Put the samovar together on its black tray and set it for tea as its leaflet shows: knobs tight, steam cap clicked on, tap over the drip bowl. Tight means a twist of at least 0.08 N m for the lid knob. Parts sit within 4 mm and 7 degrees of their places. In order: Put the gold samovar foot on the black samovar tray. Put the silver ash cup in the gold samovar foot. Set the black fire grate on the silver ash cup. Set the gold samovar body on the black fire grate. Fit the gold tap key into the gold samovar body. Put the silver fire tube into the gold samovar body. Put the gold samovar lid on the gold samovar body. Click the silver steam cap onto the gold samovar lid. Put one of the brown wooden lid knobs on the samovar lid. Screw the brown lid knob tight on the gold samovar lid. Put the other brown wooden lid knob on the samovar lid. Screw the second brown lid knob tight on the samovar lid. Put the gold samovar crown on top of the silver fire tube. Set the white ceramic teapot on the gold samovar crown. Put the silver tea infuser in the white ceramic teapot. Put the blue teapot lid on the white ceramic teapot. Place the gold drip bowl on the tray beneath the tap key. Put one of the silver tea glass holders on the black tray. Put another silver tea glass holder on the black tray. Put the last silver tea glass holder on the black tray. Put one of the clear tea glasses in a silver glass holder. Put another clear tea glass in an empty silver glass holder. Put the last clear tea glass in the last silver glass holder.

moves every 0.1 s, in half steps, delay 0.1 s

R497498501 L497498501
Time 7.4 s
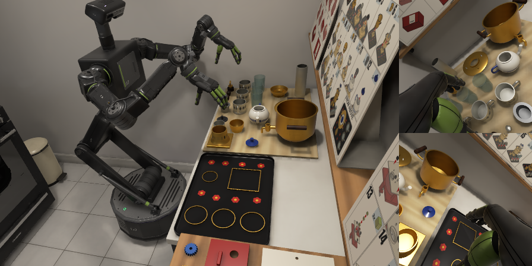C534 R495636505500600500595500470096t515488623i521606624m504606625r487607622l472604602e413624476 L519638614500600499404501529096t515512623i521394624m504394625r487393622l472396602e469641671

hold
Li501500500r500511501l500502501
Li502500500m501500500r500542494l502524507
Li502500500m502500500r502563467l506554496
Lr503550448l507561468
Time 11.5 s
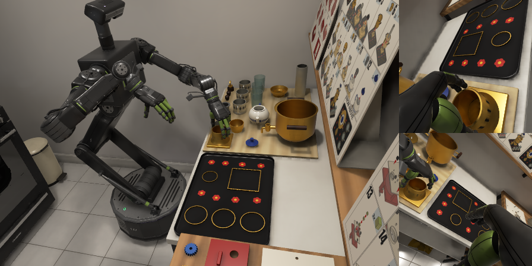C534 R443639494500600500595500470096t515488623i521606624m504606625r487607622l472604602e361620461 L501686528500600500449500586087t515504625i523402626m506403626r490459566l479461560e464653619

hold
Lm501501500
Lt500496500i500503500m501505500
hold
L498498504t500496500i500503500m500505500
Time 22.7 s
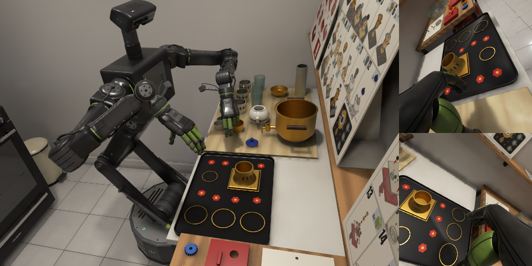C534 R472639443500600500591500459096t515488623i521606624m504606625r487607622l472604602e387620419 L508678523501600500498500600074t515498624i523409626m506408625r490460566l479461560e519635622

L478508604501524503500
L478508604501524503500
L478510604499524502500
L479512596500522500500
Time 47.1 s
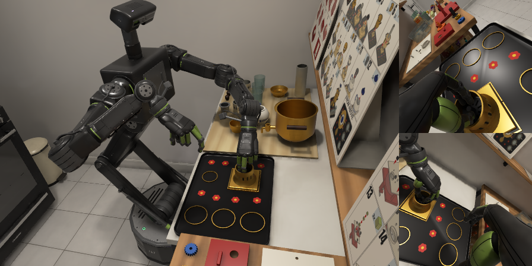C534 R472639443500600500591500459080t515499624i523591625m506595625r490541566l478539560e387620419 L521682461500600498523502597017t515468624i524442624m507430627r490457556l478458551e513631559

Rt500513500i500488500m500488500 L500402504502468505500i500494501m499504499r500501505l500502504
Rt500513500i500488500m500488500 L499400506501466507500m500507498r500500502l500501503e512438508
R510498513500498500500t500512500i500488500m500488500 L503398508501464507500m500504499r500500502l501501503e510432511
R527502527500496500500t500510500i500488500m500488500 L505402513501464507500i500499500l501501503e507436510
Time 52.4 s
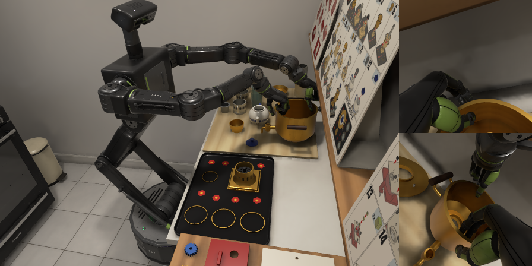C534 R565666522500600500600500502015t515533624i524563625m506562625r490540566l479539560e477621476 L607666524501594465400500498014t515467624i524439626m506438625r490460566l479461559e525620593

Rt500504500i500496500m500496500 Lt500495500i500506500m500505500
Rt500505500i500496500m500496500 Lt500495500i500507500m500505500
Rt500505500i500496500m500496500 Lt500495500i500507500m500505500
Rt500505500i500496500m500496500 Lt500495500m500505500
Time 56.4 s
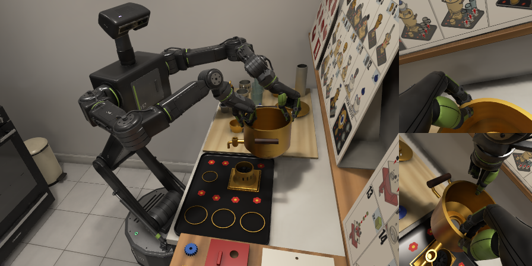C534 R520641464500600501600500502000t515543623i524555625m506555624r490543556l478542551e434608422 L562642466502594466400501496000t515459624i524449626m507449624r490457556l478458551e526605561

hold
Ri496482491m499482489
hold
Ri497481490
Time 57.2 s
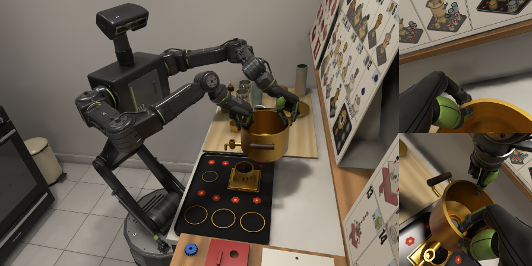C534 R520641464500600501600500501000t516543624i528555624m505554624r490543556l478542551e433608421 L562642466501594466400500497000t515459624i524449626m507449624r490457556l478458551e526605559

hold
R479492497i495482491 L480492500
R459492493 L459494493
R443494490500502500500 L443494490
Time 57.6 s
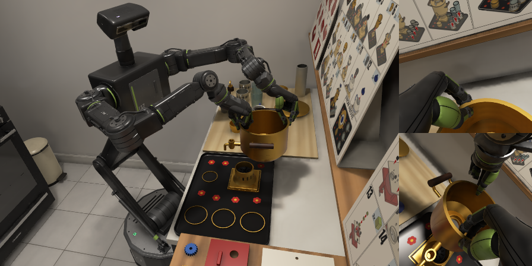C534 R517641464500600500600500502000t516543623i528555625m505555624r490543556l478542551e430608420 L559642467501594466400500497000t515460624i524449626m507449624r490457556l478458551e526605559

R434496490i492484493 L435496489
R434502490 L435502489500502500500
R439508490t505537477i493483492 L439510490
R453516492i496480490 L454518495
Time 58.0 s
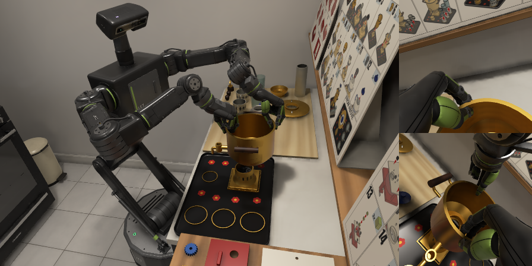C534 R503643462500600500600500501000t514543623i522555625m505555624r490543556l478542551e420609414 L546644464501594466400500498000t515459624i524449626m507449624r490457556l478458551e526606557

R469520495 L470522498
R485514500 L486512502e500506496
Ri495482491m499482490 L497500503e499496497
hold
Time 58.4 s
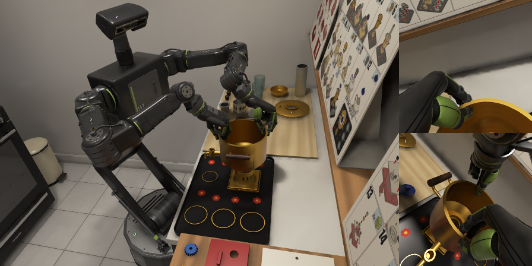C534 R500647461500600501600500501000t515543623i524555625m506555624r490543556l478542551e417611412 L542648463501594466400500498000t515459624i524449626m507449624r490457556l478458551e526607556

hold
Ri500479490m498481489 L497492503
R496496498 L497494501
R495500496503500499500 L496498498501500498500
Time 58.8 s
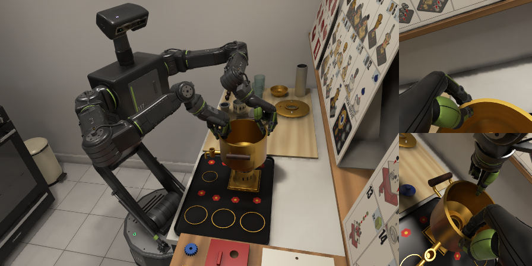C534 R500647461500600500600500501000t515543623i521555625m506555624r490543556l478542551e417612412 L542648463501594466400500498000t515459624i524449626m507449624r490457556l478458551e526607555

R495504496 L496502498
R496504498i498481490m499482489 L497504501
R497504503 L498502504
R497504503 L498502504501500498500
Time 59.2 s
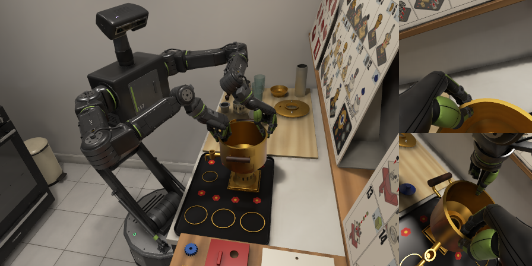C534 R500650460500600502600500501000t516543624i524555625m507554624r490543556l478542551e416613411 L542650462501594467400501498000t515460624i524449626m507449624r490457556l478458551e526608555

R497504503i495483492 L498504504
R495504502 L497504501
R496508500500500500500 L497508501
R496510498i499479490m497481489 L497512501
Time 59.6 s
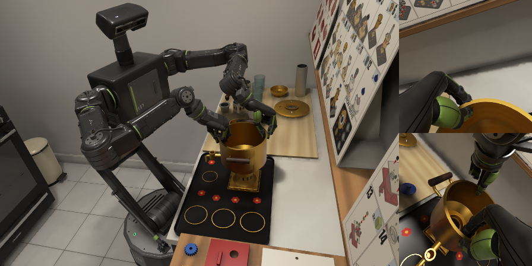C534 R500651461501600502600499501000t515543623i519555624m507554624r490543556l478542551e416614411 L542651463502594466400502497000t515459624i524449626m507449624r490457556l478458551e526609554

R497512497 L500514500
R498500499
Rt504537477i496483491m498482489
hold
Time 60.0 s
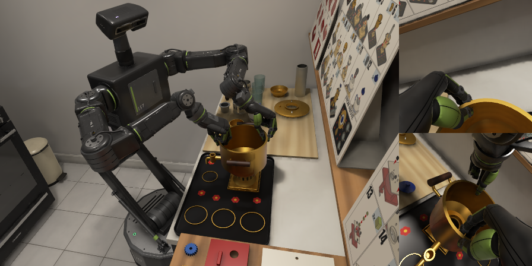C534 R500653460501600502600499501000t516543624i526554625m507554624r490543556l478542551e416615411 L542654462502594467400501497000t515459624i524449626m507449624r490457556l478458551e526610554

Ri494485493 L498498505
R499492502500500500500i492486494 L498494504
Ri493484493
Ri496482491
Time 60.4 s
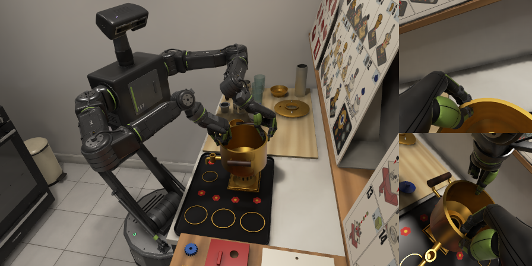C534 R500653460501600502600499501000t514543623i523555625m505555624r490543556l478542551e416615411 L542654462502594467400501497000t515459624i524449626m507449624r490457556l478458551e526610554

hold
R497492501t507537477i497481490
hold
Ri496482491
Ri494485493m499483490 L498492504
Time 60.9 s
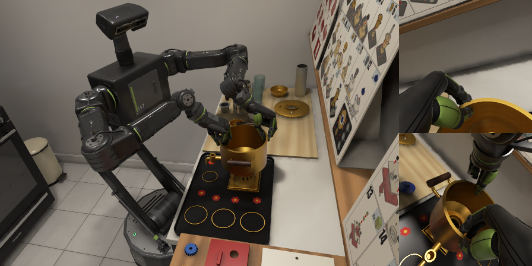C534 R500653460501600502600499501000t515543623i526554624m505554624r490543556l478542551e416615411 L542654462502594467400501497000t515459624i524449626m507449624r490457556l478458551e526610554

hold
Ri495483492
Rm498482489
R498498504t503526487i496488495m498488493 L497498501t503472487i496515494m498510495
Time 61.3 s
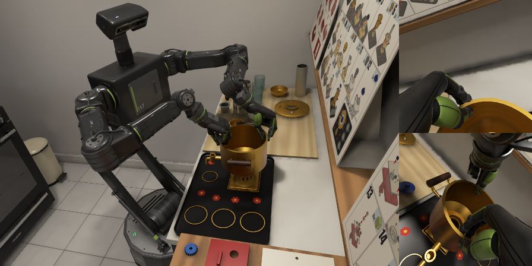C534 R500653460501600502600499501000t515543623i526555625m507554624r490543556l478542551e416615411 L542654462502594467400501497000t515459624i524449626m507449624r490457556l478458551e526610554

Rt500507498i497497499m500497499 Lt501493498i499504499m499502499
Rt500499500i499502500m501502500 Lt500502500i500499500m500499500
Rt500497499i500504500m500504500 Lt500503500i500494501m501496500
Rt500492499i500507500m500507500r500499501l500500501 Lt500506500i499492500m501493500r500500501l500500501
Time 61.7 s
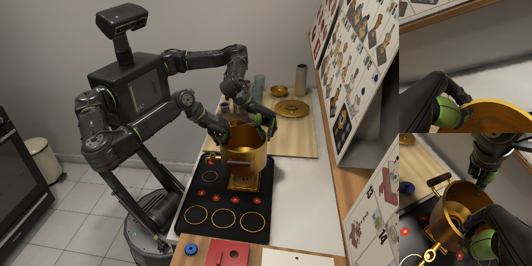C534 R500653460501600502600499500000t515541624i525556625m507555624r490543556l478542551e416615411 L542653462502594467400502497000t515461624i524448626m506448625r490457556l478458551e526610554

R497498501t500490499i499509500m500508500r500498504l501498503 Lt500509499i500487499m500490500r500502503
Rt500492501i499504501m499504501l501498505 Lt500506500m500493501r500503504l501502505
Rt500496501r500499506l500499503 Li500495499m499496501r500502507l500501503
Rl500500502 Ll500501502
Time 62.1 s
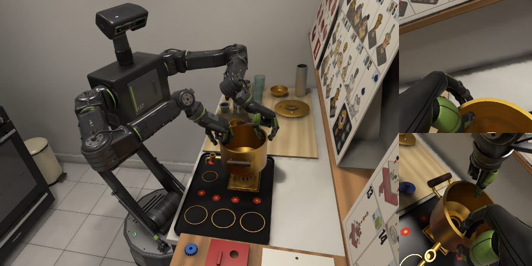C534 R500653460501600502600499501018t515531624i525564625m507563625r490541560l479540555e416615411 L542653462502594467400501497018t515470624i524436625m507438625r490460560l479460555e526610554

Rr500500504l500500502 L499498502t500499500i500502500r500500504l501502503
Lr500500502
Rr500500502l500500502 Lr500500502
Rl500500502 Ll500500501
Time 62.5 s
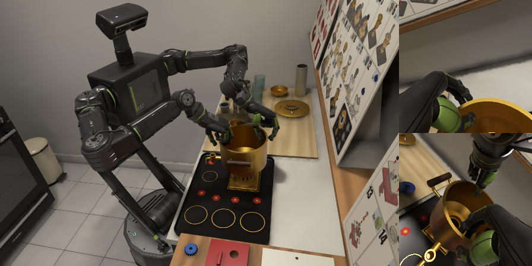C534 R500653460501600502600499501018t515530624i524563626m506563625r490541564l478540557e416615411 L542654462502594467400501498017t515469624i524437625m506437625r490460566l479462558e526610554

Rr500499501
Rr500499501 Ll500499501
R499498502 L501498503
R500498504l501499501
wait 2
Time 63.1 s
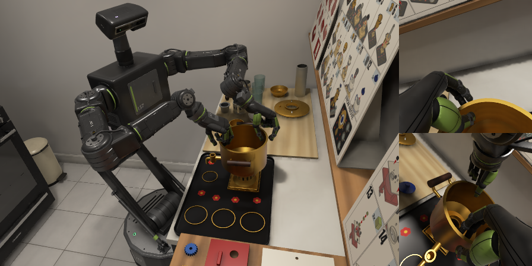C534 R500653461501600502600499501018t515530624i524563626m506563625r490540566l479539560e416615411 L542654463502594467400501497017t515469624i524437625m506437625r490460566l479461559e526610555

R497498501
hold
L497490501
L497478501
L497466501
L497462501
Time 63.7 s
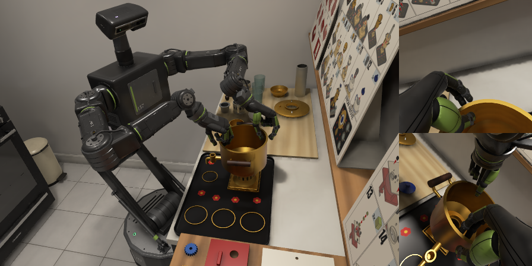C534 R500653461501600502600499501018t515530624i524563626m506563625r490540566l479539560e416615411 L542652463502594467400501497017t515469624i524437625m506437625r490460566l479461559e526609555

L497474501
hold
hold
hold
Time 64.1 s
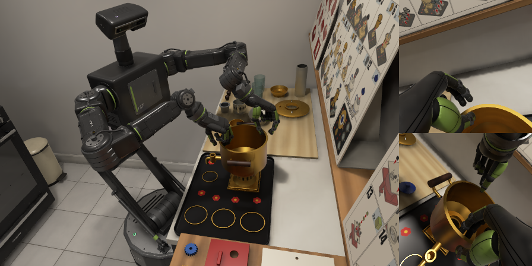C534 R500653461501600502600499501018t515530624i524563626m506563625r490540566l479539560e416615411 L542647462502594467400501497017t515469624i524437625m506437625r490460566l479461559e525607554

Li500499500
Lt500507502i499491502m500505497
Lt500521503i498476503m499516482
Lt500534500i495466500m499520464
Lt501535497i496468496m500512459
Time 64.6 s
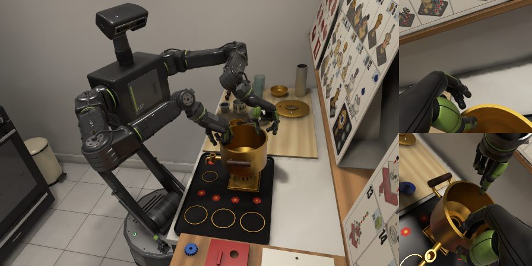C534 R500653461501600502600499501018t515530624i524563626m506563625r490540566l479539560e416615411 L542647462502594467400501497040t515489627i522414628m505454605r490460566l479461559e525607554

Li496480496m500501471
Li495491497m501500487
Li496498499m501500495
Lm501500497
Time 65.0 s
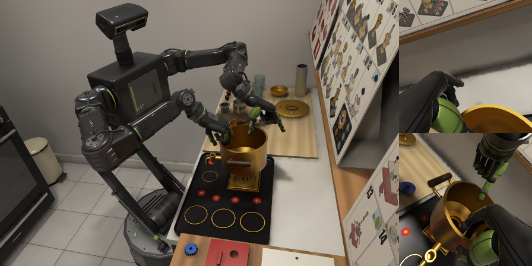C534 R500653461501600502600499501018t515530624i524563626m506563625r490540566l479539560e416615411 L542647462502594467400501497071t516511623i516394624m506457577r490460566l479461559e525607554

R497494501 L498490504t499493501i499507502
R497478501 L499466506t500489501i500511502m500500499
R489464495500502500500 L500444515t500485501i500511501
R465460476500508500500 L503434543t500488500i500511500e502464536
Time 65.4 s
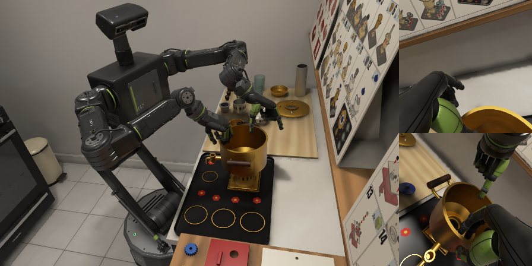C534 R499649460500600502600500500018t515530624i524563626m506563625r490540566l479539560e415613411 L542641464502594467400501497055t515501625i515405626m506456574r490460566l479461559e525605555

R439464455500516500500 L506442570t500489500i500510500
R420476443499522502500 L508470591t500487500i500511500
R416484438499526502500 L508500600t500489500i500511500
R419490436497528501500i499500500 L511518603t500496500i500504500
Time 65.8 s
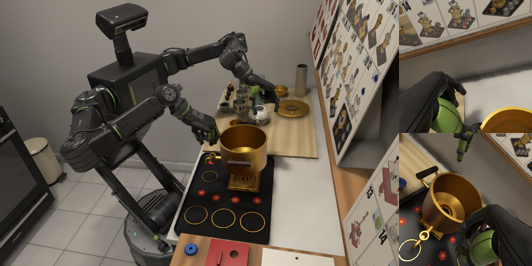C534 R484644449501600502599499485018t515530624i524563626m506563625r490540566l479539560e399611406 L544634481502594467400502497033t515486625i515419626m506456574r490460566l479461559e527602573

R419492436497528501500 L512524606t500498500i500505500
R419490436499526502500 L511526603t500501500i500502500e486518605
R417490435499526502500 L510524605t500490498i501513498m500500498r500500498l500500499
R417490437499528502500 L509524603t500499500i500503500m499500500r499500500l500500501
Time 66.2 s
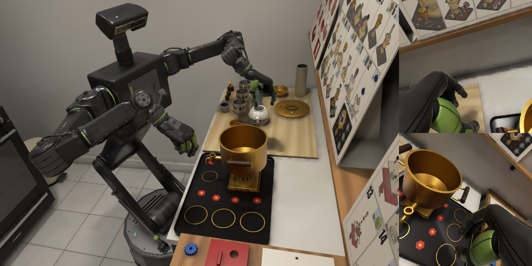C534 R469642436501600501595499468018t515530624i523563626m506563625r490540566l479539560e383611405 L547639501502594466400502497030t515484625i515423626m506456574r490460566l479461559e526606590

R417490437499528502500 L510526605i500498500m500500501r499500500l500500501
R418490437499526502500 L509524603t500503501m500500501r500500501
R422492439499524502500 L509524603t500501500
R435492449499522502500 L509524603
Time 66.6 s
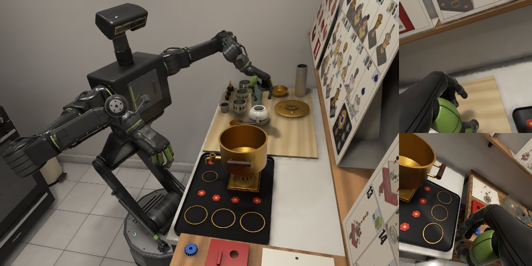C534 R449641421501600500585500448018t515530624i523563626m506563625r490540566l479539560e358613409 L550645526503594467400502497028t515483625i515424625m506457574r490460566l479461560e514612617

R453494464499516502500 L506524604
R477496483 L502524604
R494498495 L498524604502498501500
L492522602504496502500
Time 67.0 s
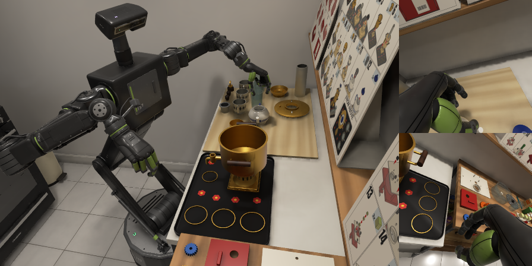C534 R443640416500600500581500442018t515530624i523563626m506563625r490540566l479539560e351613412 L550651549503594467400502497028t515483624i515423625m506457574r490460566l479461560e497615636

L486518595508490501500
L481516588514480502500
L480514585520472504500e460508522
Re499496502 L479514581522470505500e467508516
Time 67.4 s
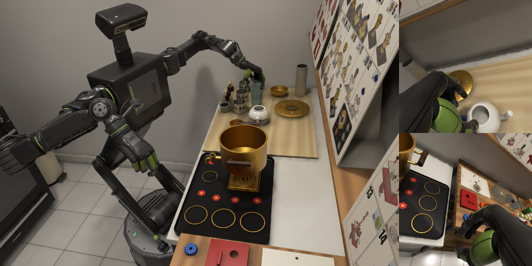C534 R443640416500600500581500442018t515530624i523563626m506563625r490540566l479539560e352614412 L547655569505597476401501484028t515483624i515423625m506457574r490460566l479461560e484616644

L479514581522470505500e470504513
L479514581522470505500e470500513
L480516583521468507500
L481514581520468509500
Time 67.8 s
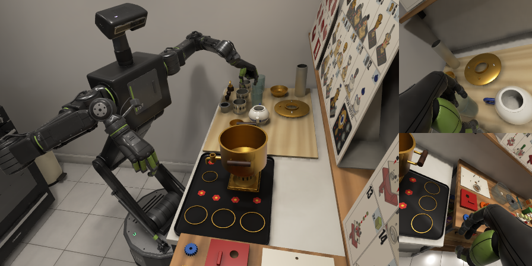C534 R443640416500600500581500442018t515530624i523563626m506563625r490540566l479539560e351613412 L542659587504600492408501462028t515483624i515423625m506457574r490460566l479461560e477617647

L482516580519470511500
L481516581519470511500
L481514581518470513500
L481514581518470513500
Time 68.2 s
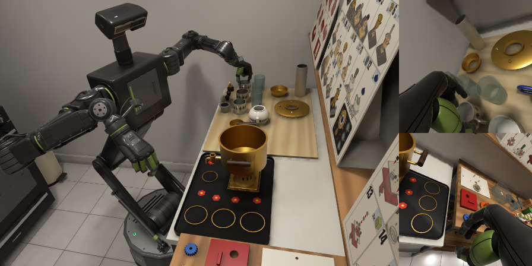C534 R443640416500600500581500442018t515530624i523563626m506563625r490540566l479539560e351613412 L538662606496600506418500442028t515483624i515423625m506457574r490460566l479461560e472616649

L481516581516470514500
L483516582515470515500e484500506
L483516582515470515500
L483516582515470515500
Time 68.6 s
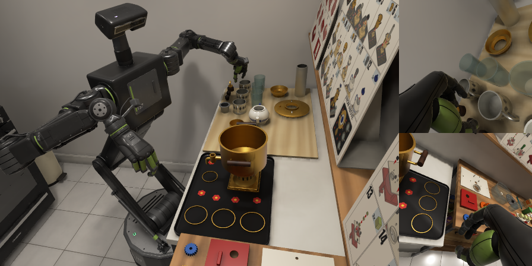C534 R443640416500600500581500442018t515530624i523563626m506563625r490540566l479539560e351613412 L534666622485598514431499427028t515483624i515423625m506457574r490460566l479461560e469615650

L483516582514470517500
L483516582514470517500
L485516583512470518500e503480499
L485516583510470517500e505478498
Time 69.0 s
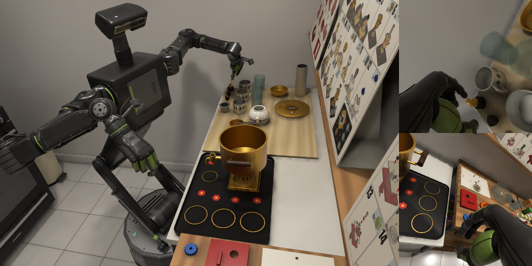C534 R443640416500600500581500442018t515530624i523563626m506563625r490540566l479539560e351613412 L529670643467593518452499412028t515483624i515423625m506457574r490460566l479461560e468612650

L484516580510472517500
L486512570508476517500
L490508552505482513500
L494504528504490506500
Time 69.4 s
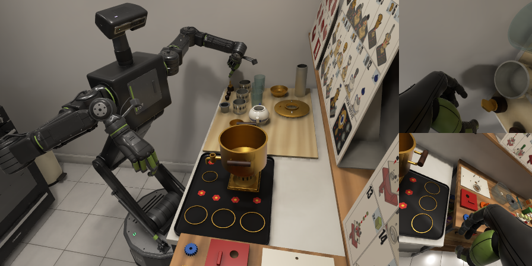C534 R443640417500600500581500442018t515530624i523563626m506563625r490540566l479539560e351613412 L526673658453587514469499405028t515483624i515423625m506457574r490460566l479461560e470610649

hold
hold
hold
hold
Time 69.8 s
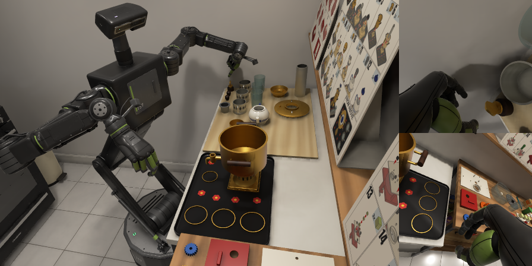C534 R443640416500600500581500442018t515530624i523563626m506563625r490540566l479539560e351613412 L526673659452587515470500405028t515483624i515423625m506457574r490460566l479461560e471610649

R501500498
R502502496 L502498496
hold
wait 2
L495522498500494500500
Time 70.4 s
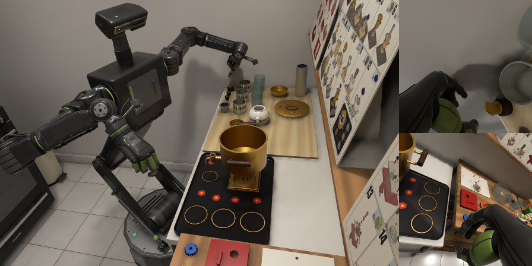C534 R443640416500600500581500442018t515530624i523563626m506563625r490540566l479539560e351613412 L526673659452587515470500405028t515483624i515423625m506457574r490460566l479461560e471610649

L489548500500488500500
L489564500499488502500
L494568499499492502500
L498558499
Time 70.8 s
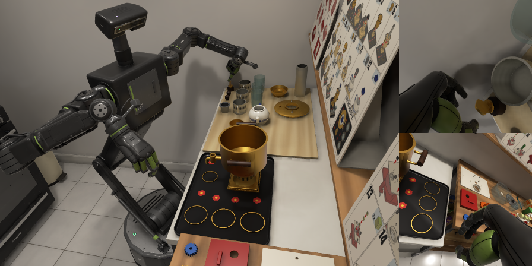C534 R443640416500600500581500442018t515530624i523563626m506563625r490540566l479539560e351613412 L524684659451586511477499403028t515483624i515423625m506457574r490460566l479461560e475611648

L500540500
L499520497501500498500
hold
hold
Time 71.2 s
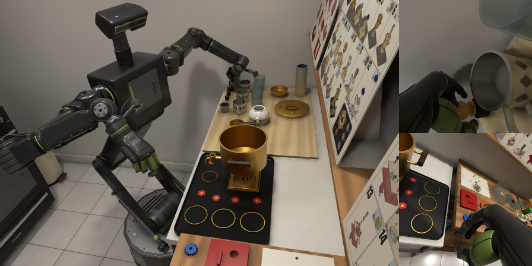C534 R443640416500600500581500442018t515530624i523563626m506563625r490540566l479539560e351613412 L524692659451586511478500402028t515483624i515423625m506457574r490460566l479461560e478612647

Lt500495500i500505500
hold
Lt500495500i500505500
Lt500496500i500505500
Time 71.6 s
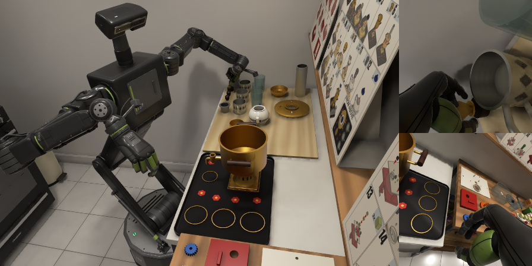C534 R443640416500600500581500442018t515530624i523563626m506563625r490540566l479539560e351613412 L524692659451586511478500402022t515478624i515427625m506457574r490460566l479461560e477612647

Lt500496500i500505500
Lt500496500i500505500
Lt500496500i500505500
Lt500496500i500505500
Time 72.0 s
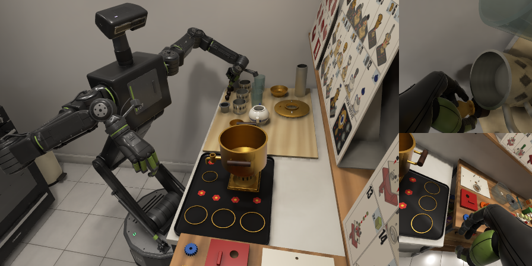C534 R443640416500600500581500442018t515530624i523563626m506563625r490540566l479539560e351613412 L524692659451586511478500402015t515475624i515432626m506457574r490460566l479461560e477612647

Lt500498499i500503499
Lt500493498i500507498m500500498r500500498l500500498
Lt501489497i502511497m500500497r500500497l501500497
Lt501487497i502512497m500500497r500500497
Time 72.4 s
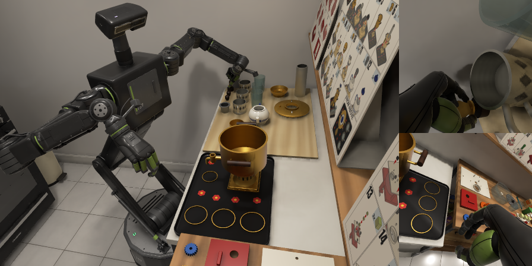C534 R443640416500600500581500442018t515530624i523563626m506563625r490540566l479539560e351613412 L524692659451586511478500402013t515473624i515435625m506456573r490460565l479461559e477612647

Lt501487497i502512497m500500497r500500497l501499497
Lt501487497m500500497r500500497
Lm500500497r500500497l500500498
Lt501492498i500507498m500500497r500500497l500500498
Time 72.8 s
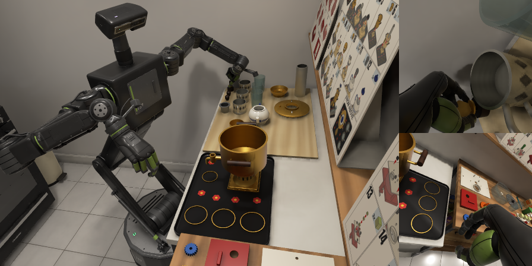C534 R443640416500600500581500442018t515530624i523563626m506563625r490540566l479539560e351613412 L524692659451586511478500402012t515472624i516436625m506456570r490460562l479460556e477612647

Lt501494499i500505499m500500497l500500498
Lm500500497r500499498l500499498
Lm500499498
L500500500t502494499
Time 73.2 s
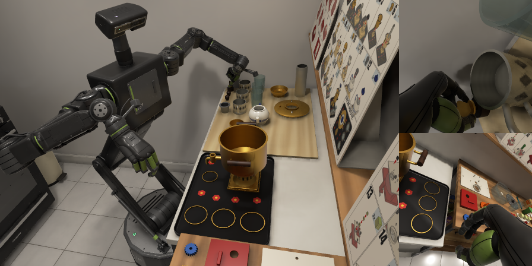C534 R443640416500600500581500442018t515530624i523563626m506563625r490540566l479539560e351613412 L524692658451586511478500402012t514473624i515435626m506456565r490459559l479460553e477612647

Lr500498499
L500500500
Lt502493498i501506498
Lt502491498i501508498
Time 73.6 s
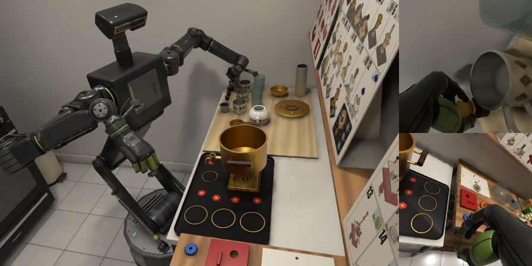C534 R443640416500600500581500442018t515530624i523563626m506563625r490540566l479539560e351613412 L524692659451587511478500402013t515473624i515435626m506455565r490458558l479459552e478612647

Lt502490498i501509498m500500499r499500499l500499499
L500488500t502488497i502511497
L500468500t502486496i502512496m500500498e484502506
L499450497500506500500i502512496r500499499e474498508
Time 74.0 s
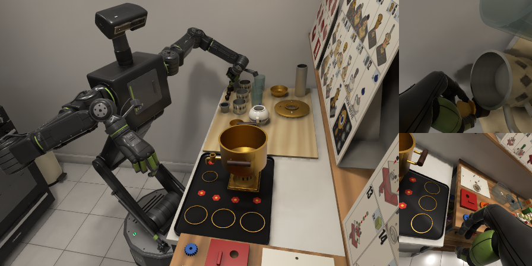C534 R443640416500600500581500442018t515530624i523563626m506563625r490540566l479539560e351613412 L524690659451586511478500402008t516469623i516438625m507455564r490458557l478458552e476612647

L499440493500518500500t501489497i502512496l500500499e469494510
L501442487502528501500
L503450477500532500500
L504460471500536500500
